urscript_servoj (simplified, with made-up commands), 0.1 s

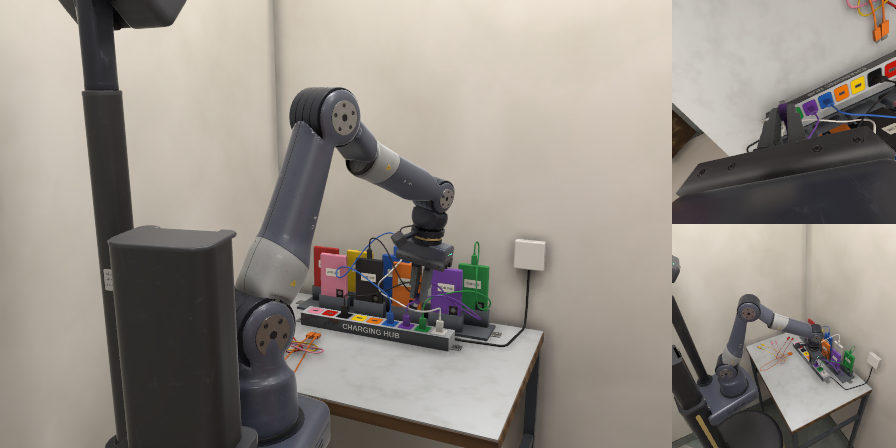R joints 32 32 83 8 67 -17, 460 -215 144, 5 12 -99, 32 94 13, 12. Torso joints 494. Base. Camera -804 -391 590, 94 27 -22, 27 -96 -1
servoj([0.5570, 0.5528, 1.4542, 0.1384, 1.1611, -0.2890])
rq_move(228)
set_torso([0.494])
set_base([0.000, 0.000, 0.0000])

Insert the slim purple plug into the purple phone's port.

servoj([0.5693, 0.4906, 1.4902, 0.2355, 0.9674, -0.4111])
rq_move(255)
set_base([0.000, 0.000, -0.0001])
